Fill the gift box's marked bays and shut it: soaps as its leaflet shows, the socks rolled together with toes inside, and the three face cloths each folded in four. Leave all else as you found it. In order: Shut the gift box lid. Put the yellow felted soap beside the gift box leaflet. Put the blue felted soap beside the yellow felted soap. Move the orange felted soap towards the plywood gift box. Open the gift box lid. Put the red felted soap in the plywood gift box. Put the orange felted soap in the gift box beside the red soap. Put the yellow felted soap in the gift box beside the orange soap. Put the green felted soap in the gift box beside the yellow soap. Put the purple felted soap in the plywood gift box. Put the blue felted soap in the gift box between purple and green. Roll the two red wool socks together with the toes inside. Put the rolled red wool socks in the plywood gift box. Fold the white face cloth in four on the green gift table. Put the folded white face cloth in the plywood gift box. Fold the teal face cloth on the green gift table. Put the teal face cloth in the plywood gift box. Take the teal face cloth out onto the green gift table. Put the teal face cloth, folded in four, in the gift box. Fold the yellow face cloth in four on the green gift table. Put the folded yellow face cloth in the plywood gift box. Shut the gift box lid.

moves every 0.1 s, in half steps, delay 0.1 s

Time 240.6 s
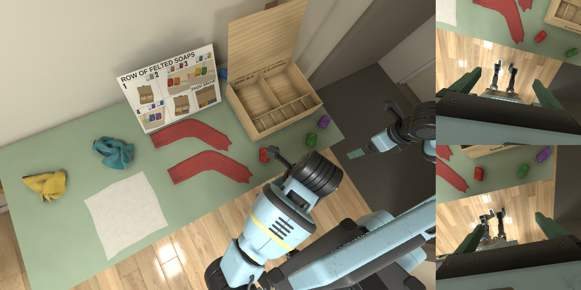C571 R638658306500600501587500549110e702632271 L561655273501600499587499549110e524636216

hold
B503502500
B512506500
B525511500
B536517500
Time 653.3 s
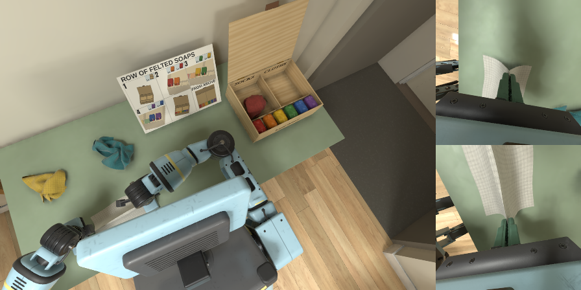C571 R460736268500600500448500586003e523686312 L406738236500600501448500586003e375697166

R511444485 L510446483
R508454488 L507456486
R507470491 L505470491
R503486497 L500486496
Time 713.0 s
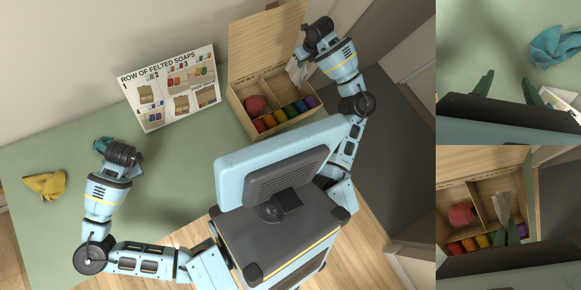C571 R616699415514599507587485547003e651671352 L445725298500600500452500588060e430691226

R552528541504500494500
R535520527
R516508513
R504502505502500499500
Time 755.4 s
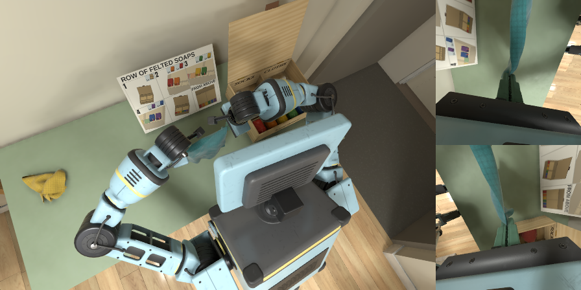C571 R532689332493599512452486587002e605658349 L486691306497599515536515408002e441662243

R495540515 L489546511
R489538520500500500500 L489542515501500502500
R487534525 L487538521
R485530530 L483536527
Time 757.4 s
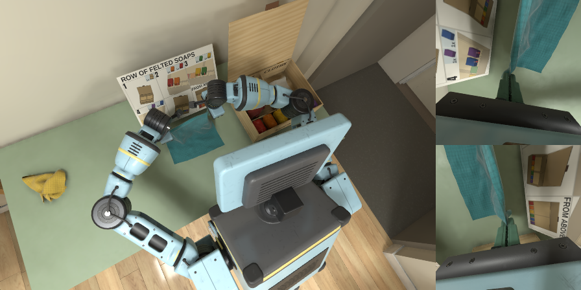C571 R515723363493599512452486587002e596678354 L468728336496599515545515412002e441681256

R490528517 L490528517500494500500
R494518511 L494520511
R498510505 L496510506
hold
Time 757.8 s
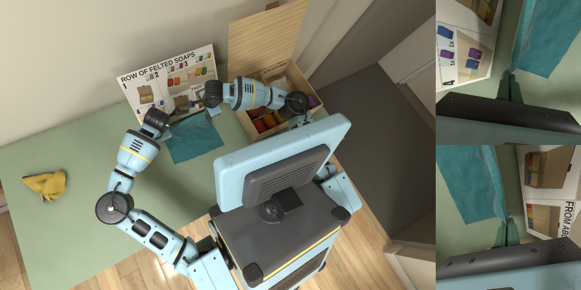C571 R514728366493599512452486587002e594682354 L466733340496599515548515414002e442684259

hold
hold
R507500491503500501500 L505502491498498501500e499492498
R514500481503500503500 L511504485496496500500
R521504474503502503500 L515506479496496500500
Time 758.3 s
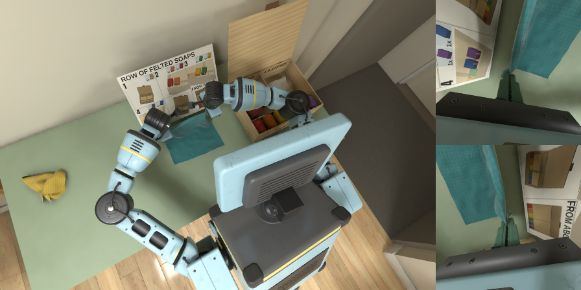C571 R514729365493599513452485586002e594682354 L467734339495599514549515414002e442684259

R524508468505502502500 L514512472494496500500
R525508466508502503500e529492507 L514512470493496499500
R525510466509502505500 L516514471493496499500
R525512468509500505500 L517514473493496499500
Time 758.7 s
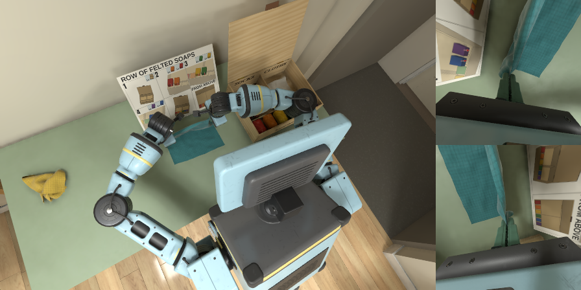C571 R519731358490598518454479586002e600681356 L470736333496599510552510415002e441684257

R523512471511500506500 L515514474e494496492
R522518469511502506500 L513520475497498497500
R520520470511502506500 L511520476497496497500
R521524472511500506500 L513524475495496498500
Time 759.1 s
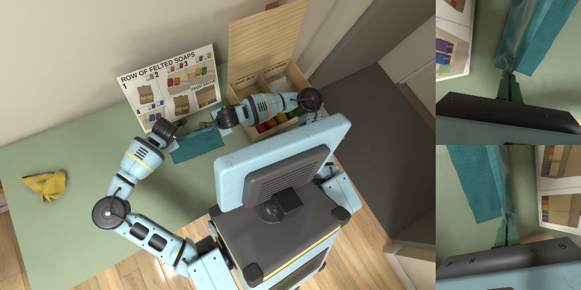C571 R524734351486595527456470584002e606681357 L474740327497600506554507416002e440685255

R520524474511500506500 L514522477495498498500
R520526474511502506500 L513522479
R517528473511502506500 L510524478497498499500
R515530474511502506500 L510524478497498499500
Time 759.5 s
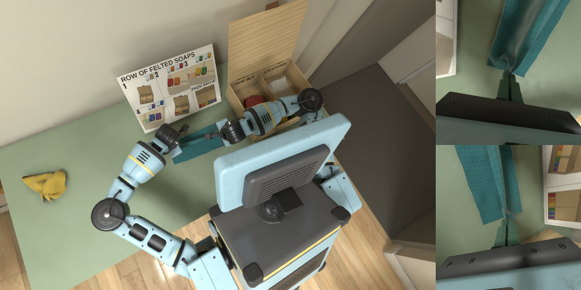C571 R528740345482592536458460582002e608683358 L477745322498600504555504417002e439687254

R516530476511502506500 L511526480497498499500
R515532479511502506500e488506497 L510526483497498499500
R513534479510502504500e483508496 L510528483497498497500
R513534479510502504500 L506530484497498499500
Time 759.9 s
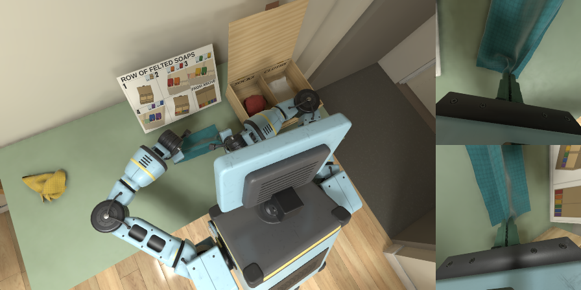C571 R531747340478587544462451578002e607685358 L479750318499600502556502417002e438690252

R512536482510502504500 L505530487497498499500
R508528488508502503500 L505522491
R506520493505500502500 L504516494
R503510497503500501500 L501508497500498500500
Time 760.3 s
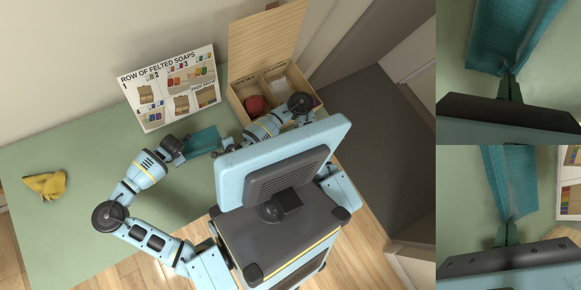C571 R533754336476583550464445575002e603689358 L480756315500600500557500418002e437693251

L499502498
hold
hold
R503500497500500500518 L502498495498502501520
R505498496 L502498488498504501500
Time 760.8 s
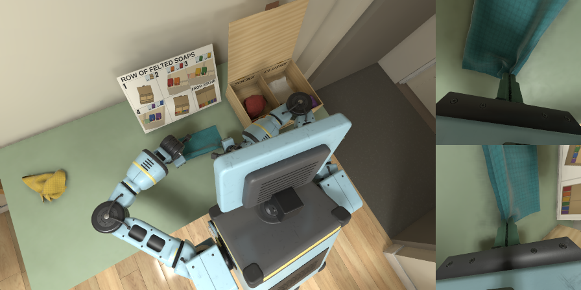C571 R533754336476583551465444575002e602690357 L480757315500600500558500418002e437693251

R503498497
R501498497 L501500497500502500500
R504496494497500499500 L502498495500502500500
R507492491497500497500 L502496490500504500500
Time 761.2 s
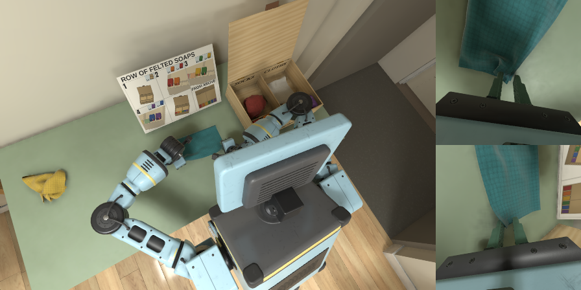C571 R534754335476583551465444575020e603690357 L481756313500600500556500417022e437693250

R503494492
R500496496 L501496497
R505488491496500500500 L500486500500502500500
R509474485492502497500 L499474498500506500500
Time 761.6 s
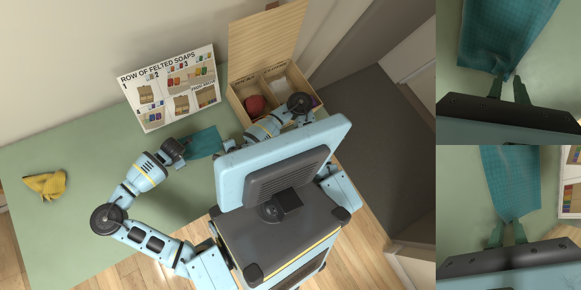C571 R535753333477584549464445576020e602689357 L481756312500600500555500416022e436693249

R506464489489506494500 L498464496500512500500
R500460496486512493500 L498458496500516500500
R497458499484514494500 L497456499500512500500
R496460500487512495500 L497458499e501474497
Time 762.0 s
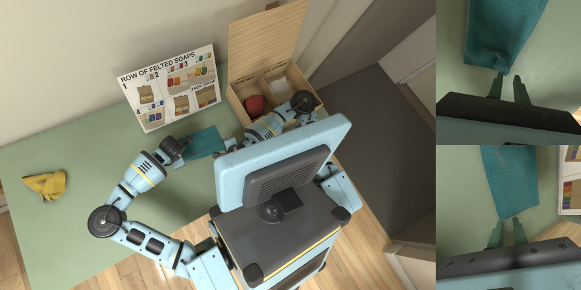C571 R536747331481588544465452580020e603686357 L481749311500600500549500413022e436690248

R498476501492508497500 L499474498
R500492500
hold
hold
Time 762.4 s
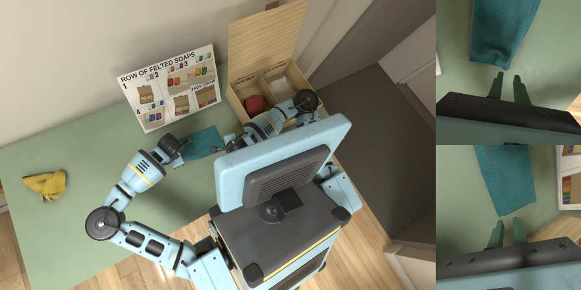C571 R536740331487592538470460586020e604683357 L480742311500600500546500411022e436686248

hold
R496498502498504501540 L491494493499508503508
R490494502496510502540e493494499 L479488487500518504500
R488492503494516502540e493494499 L470484480498526505500
R486492502491518504540e494500500 L464482476499532507500
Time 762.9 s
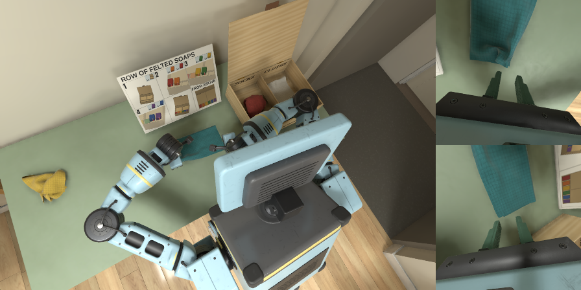C571 R535739331487592537474461588040e603683357 L478741310498600500540501408030e435686246

R484494503491520504530e491504499 L462482477499534507500
R484492504491520504500e490502498 L462480477499534509500
R484492503491520504500e493500499 L462480477499532509500
R484494503491520504500 L462482477499532507500
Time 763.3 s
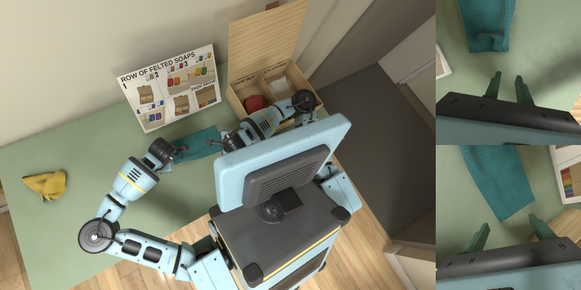C571 R531738332490594533488466593084e601683356 L470737305493600500515502401030e433684239

R482494503491518504500 L462484477497534508500
R484494503491518504500 L462484477498534510500
R484496503493520503500 L463484479499532509500
R484496503493520503500 L463486479499532507500
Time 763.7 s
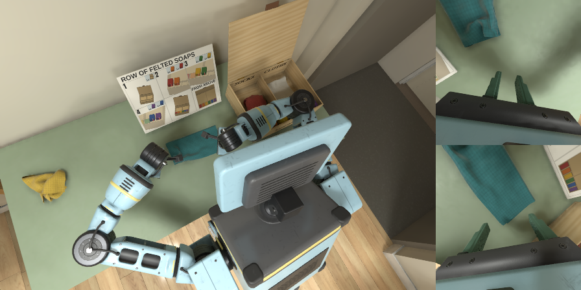C571 R528736333491596527503473596084e600684356 L461733300487599502489501401030e431684231

R484496503492520506500 L465488478499534507500
R484496503492520506500 L465490480499534507500
R483498501491518504500 L464490481495532509500
R481498501491518504500 L464492481493532509500
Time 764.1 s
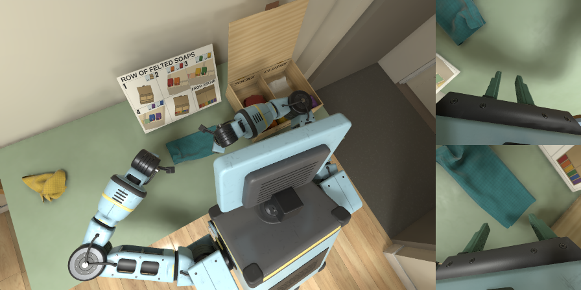C571 R524735333492597522519480596084e598685356 L453730295482598506464499407030e430684223

R481498501491520504500 L464492481491532510500
R484500503493520503500 L465492480489530511500
R484500503493520503500 L465494480489528511500
R483500501494520500500 L463494479488530512500e501492478
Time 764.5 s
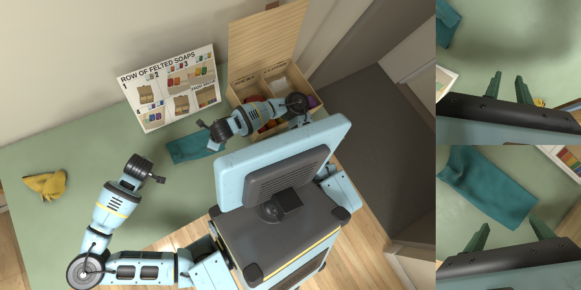C571 R520735334492598517534487593084e595686355 L445729291476597505443490418030e430685217

R483500501496520500500 L464494481488530512500e501492478
R484502503496522500500e484496494 L464492481488530512500e500502480
R484502503496522500500 L464494481488530512500e500506480
R483500501496520500500 L464494482488530512500
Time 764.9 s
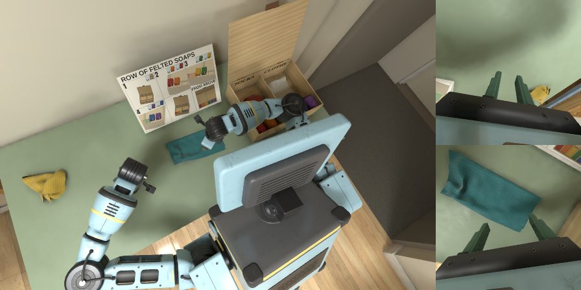C571 R516735334494599513549491587084e592687354 L437727287469595503427478435030e430684212

R483502501496520500500 L466494482488530512500
R483504501496522500500 L466494482489530511500
R484504503496522500500 L464494482489530511500
R483504501496520500500 L464494482488530512500
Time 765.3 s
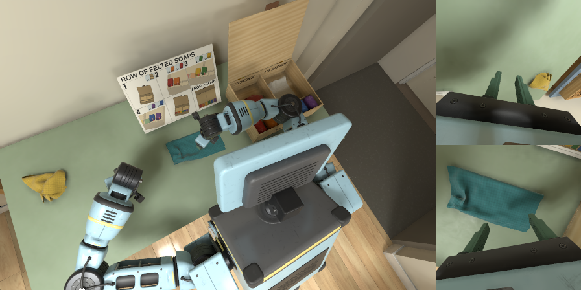C571 R513736335496599510562494578084e588687352 L429726283461592503417466456030e430685207

R480504500496520500500 L465496484488530512500
R481504501496522500500 L465496484487530510500
R483504501496522500500 L467496483487530510500
R483506501496520500500 L468496485489530511500
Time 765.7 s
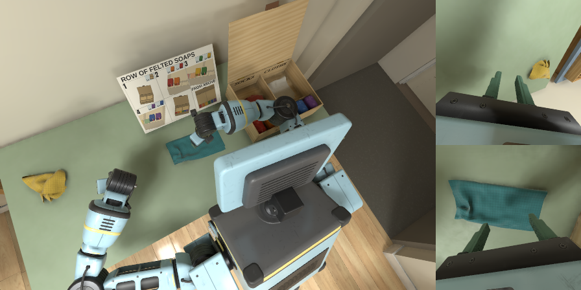C571 R508737335498600507574497567084e584688350 L421725279454589504413456480030e431687202

R482506499496520500500 L466496486489530511500
R482506499496522500500 L466496486488530512500
R481506501496522500500 L468498485488530512500
R483508501496520500500 L469498487489528511500
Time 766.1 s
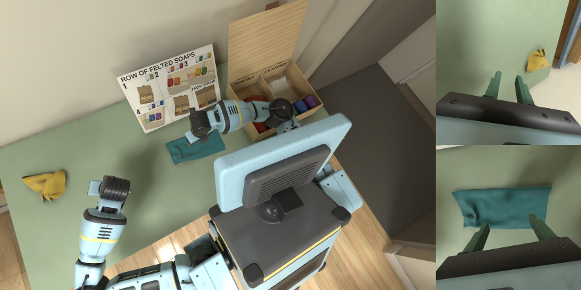C571 R505738335499600503584499554084e580689348 L413724276448585508415448504030e432689196

R487506499497516499500 L474498489490522508500
R491504499497510499500 L484500494493516505500
R496504500 L492500497497508503500
R498502501500502500500
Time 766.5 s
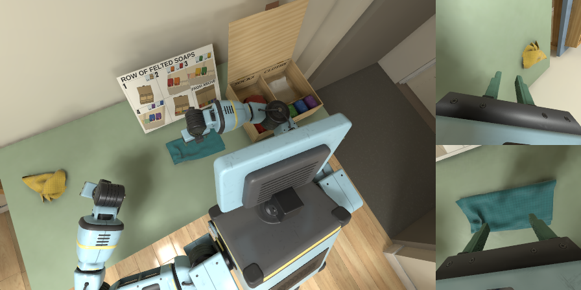C571 R502739335500600501590499544084e577691346 L408723274445582512420443521030e433691191

R500500500
hold
R500502500
R502512499
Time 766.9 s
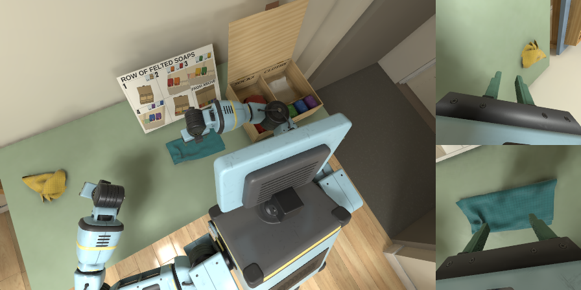C571 R501739335500600500590500543084e577691346 L407723274444582512421443523030e433691191

R504526498
R506538498500502500500e509514505
R506544498
R504548498500502500500
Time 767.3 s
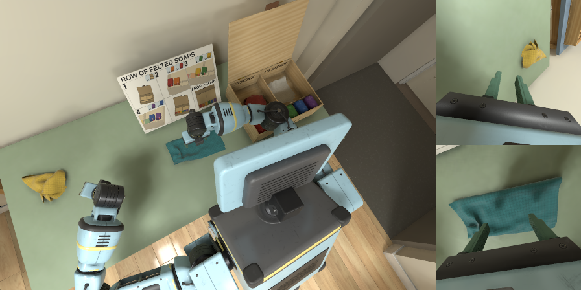C571 R502745335500600500591500542084e578693347 L407723274444582512421443523030e433691191

R501548497
R501538497
R500526500
R500516500
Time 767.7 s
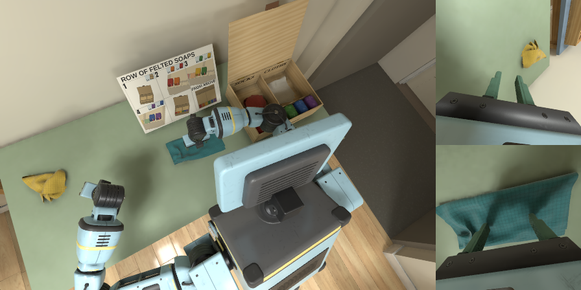C571 R502755334500600500591500541084e578699347 L407723274444582512421443523030e433691191

R500512500
R500508500
R500508500
hold
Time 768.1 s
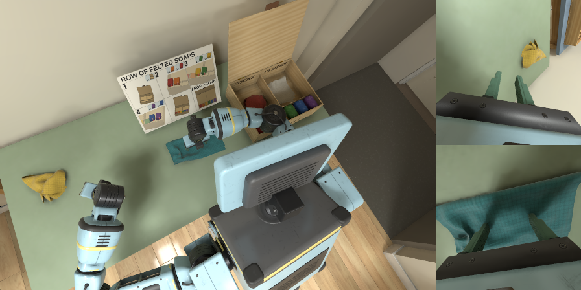C571 R502757334500600500591500541084e578700347 L407723274444582512421443523030e433691191

hold
R500508500499500498497
hold
R500508500500500500497
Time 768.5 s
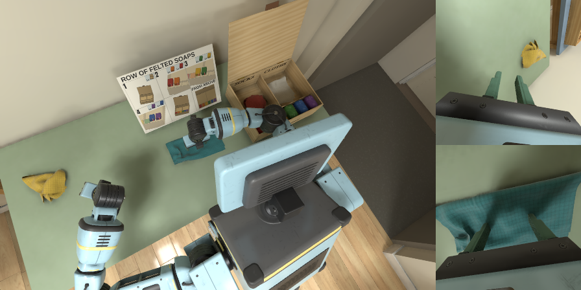C571 R502757334500600500591500541081e579700347 L407723274444582512421443523030e433691191

hold
R503508501499500498497
hold
R500508500500500500497
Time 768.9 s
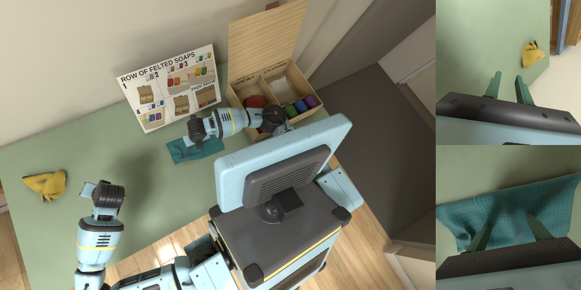C571 R502757334500600500591500541076e579700347 L407723274444582512421443523030e433691191

hold
R501508502499500498497
hold
R500508500500500500497
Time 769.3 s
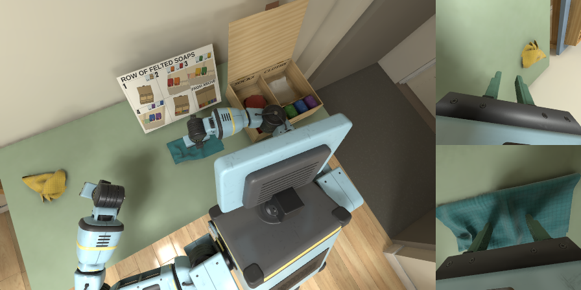C571 R502757334500600500591500541071e578700347 L407723274444582512421443523030e433691191

hold
R503508501500500500497
hold
R500508500499502498497
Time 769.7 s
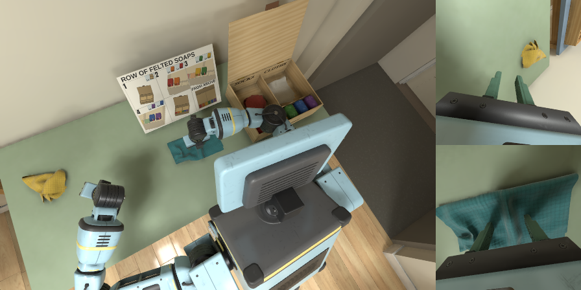C571 R502757334499600500591501542065e579700347 L407723274444582512421443523030e433691191

hold
R500508500500500500497
hold
R503508501500500500497
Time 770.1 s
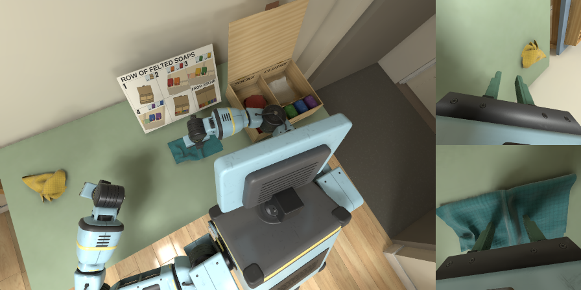C571 R502757334499600500591501541060e579700347 L407723274444582512421443523030e433691191

hold
R501508502499500498497
hold
R500508500500500500497
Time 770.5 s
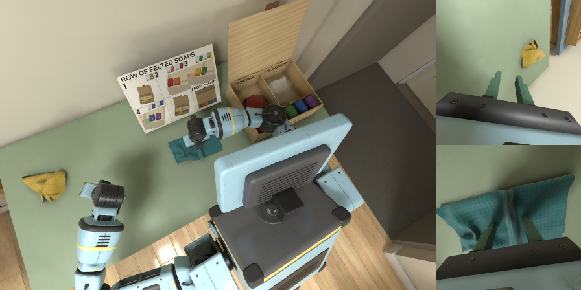C571 R502757334500600500591500541054e579700347 L407723274444582512421443523030e433691191

hold
R501508502499500498497
hold
R500508500500500500497
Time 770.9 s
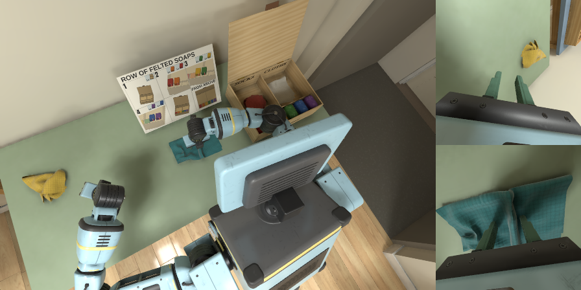C571 R502757334500600500591500541049e578700347 L407723274444582512421443523030e433691191

hold
R503508501500500500497
hold
R500508500499500498497
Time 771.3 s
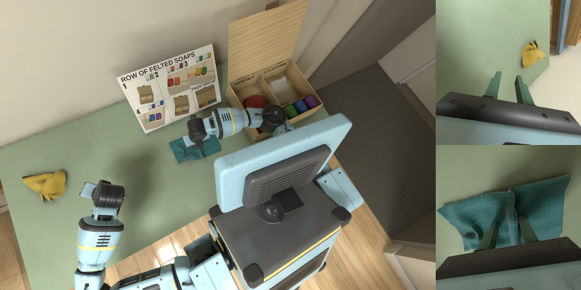C571 R502757334499600500591501541043e579701347 L407723274444582512421443523030e433691191

hold
R500508500500500500497
hold
R503508501500500500497
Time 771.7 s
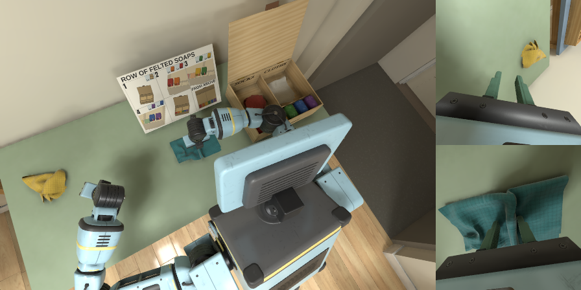C571 R502757334499600500591501541038e578701347 L407723274444582512421443523030e433691191

hold
R500508500499502498497
hold
R502508499500500500497
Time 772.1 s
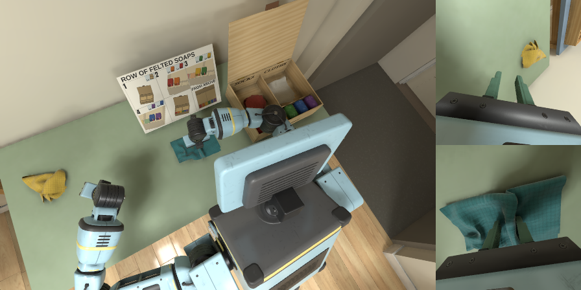C571 R502757334500600500591500541032e579701347 L407723274444582512421443523030e433691191

hold
R501508502499500498497
hold
R500508500500500500497
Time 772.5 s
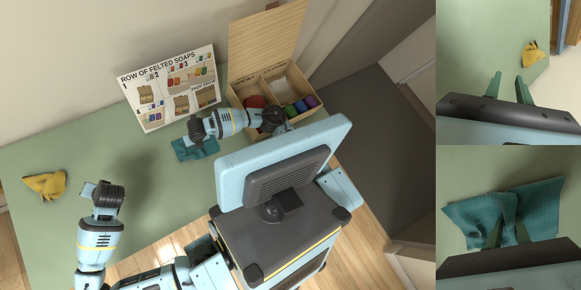C571 R502757334500600500591500541027e579701347 L407723274444582512421443523030e433691191

hold
R503508501499500498497
hold
R500508500500500500497
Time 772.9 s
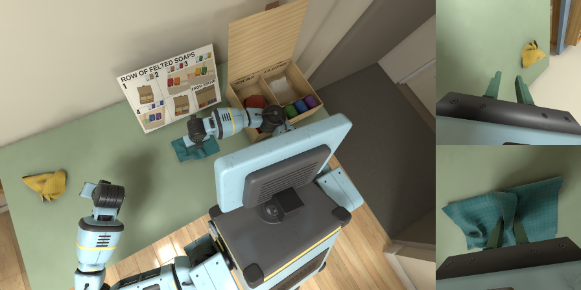C571 R502757334500600500591500541022e579701347 L407723274444582512421443523030e433691191

hold
R503508501500500500497
hold
R500508500499500498497
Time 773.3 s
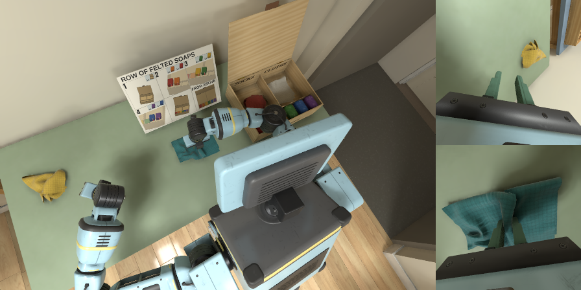C571 R502757334499600500591501541017e579701347 L407723274444582512421443523030e433691191

hold
R502508499499500498497
hold
R502508499500500500497
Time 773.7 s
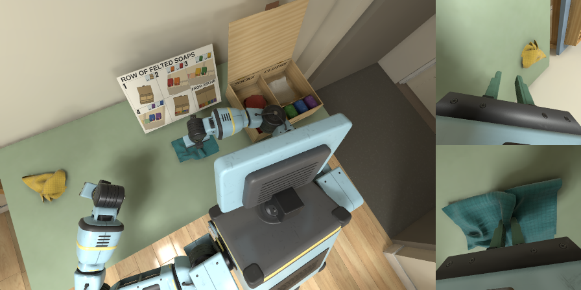C571 R502757334500600500591500541013e578701347 L407723274444582512421443523030e433691191

hold
hold
R501506502499500498496
R501504502499500498496
